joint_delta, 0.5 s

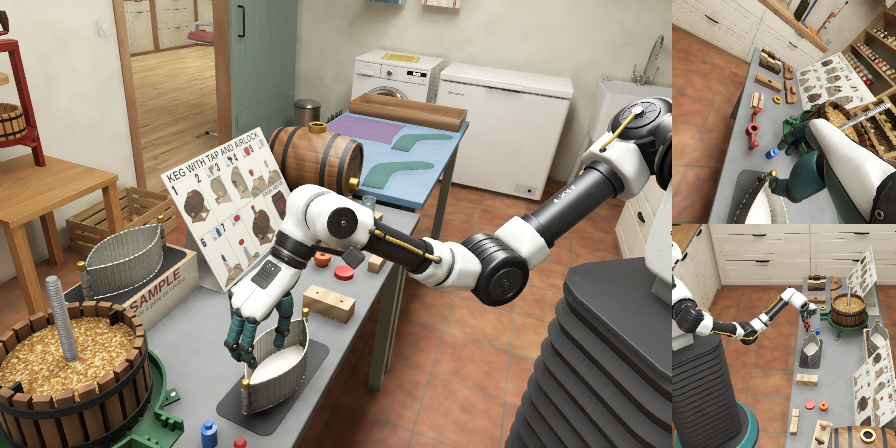R joints 46 -3 75 16 -85 -25, 645 -146 172, 0 3 -100, 86 50 2, 40, tips 15 19 125, 24 75 126, 6 74 125, -10 40 66, -21 39 59. Torso joints 353. Base. Camera 719 391 683, -27 -84 -48, -96 26 8

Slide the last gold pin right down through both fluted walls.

R499498506499493502500t500500500i500500500m500500500r500500500l500500500 B500500500
